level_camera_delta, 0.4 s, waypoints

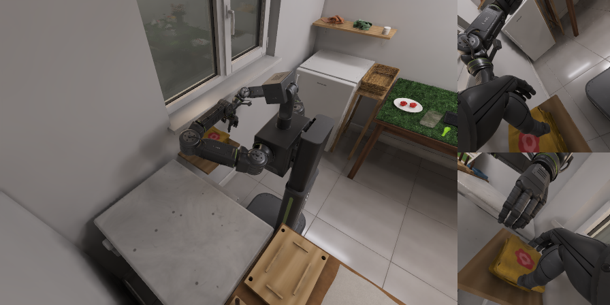R -27 893 1140, -24 92 -32, -68 -39 -62, 60, tips 13 3 105, 18 76 105, 3 76 105, -11 76 102, -23 77 91. L -3 867 1032, -12 98 -13, -52 -17 -84, 60, tips 13 -3 104, 18 -75 105, 4 -75 105, -10 -76 102, -22 -75 92. Base. Camera 1843, -2 72 69, 100 3 0

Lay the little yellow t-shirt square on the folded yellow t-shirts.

R513480496499499493499t500501500i500499500m500500500r500500500l500500500 L495477483501501495501i500500500m500500500r500500500l500498499 B500500500
